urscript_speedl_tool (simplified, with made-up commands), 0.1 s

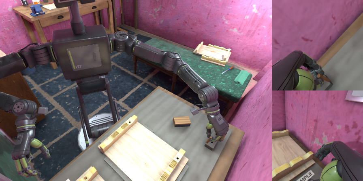R -357 619 245, 42 86 -29, -20 -23 -95, 56, tips 15 11 124, 23 82 125, 7 82 126, -10 40 66, -22 39 60. L 361 687 396, -1 100 -1, -56 0 83, 2, tips 14 -37 124, 24 -55 126, 6 -53 124, -10 -41 61, -21 -40 55. Base. Camera 797, 0 69 72, 100 -1 0

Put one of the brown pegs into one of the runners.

right: speedl(in_tool([0.000, 0.000, 0.000, 0.00, 0.00, 0.00]), a=5)
right: rq_move(106)
right: set_thumb([0.000, 0.000, 0.000])
right: set_index([0.000, 0.000, 0.000])
right: set_middle([0.000, 0.000, 0.000])
right: set_ring([0.000, 0.000, 0.000])
right: set_little([0.000, 0.000, 0.000])
left: speedl(in_tool([0.220, 0.028, -0.047, 0.00, 0.00, 0.16]), a=5)
left: rq_move(255)
left: set_thumb([0.000, 0.000, 0.000])
left: set_index([-0.004, 0.012, -0.001])
left: set_middle([0.000, 0.000, 0.000])
left: set_ring([0.000, 0.000, 0.000])
left: set_little([0.000, 0.000, 0.000])
set_base([0.000, 0.000, 0.00])
